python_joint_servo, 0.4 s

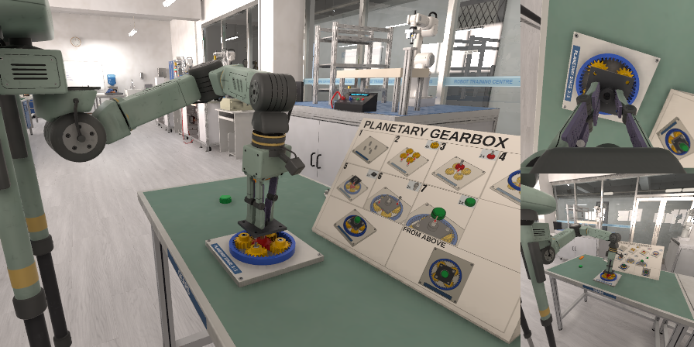R joints -11 109 89 109 69 90 -23, 541 -309 89, -3 10 -99, 97 26 0, 24. Torso joints 618. Base. Camera 233 -858 354, 47 84 -27, 87 -49 0
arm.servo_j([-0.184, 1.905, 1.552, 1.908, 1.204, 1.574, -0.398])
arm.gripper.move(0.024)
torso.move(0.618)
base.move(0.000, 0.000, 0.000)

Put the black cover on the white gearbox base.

arm.servo_j([-0.180, 1.878, 1.592, 1.924, 1.243, 1.542, -0.409])
arm.gripper.move(0.016)
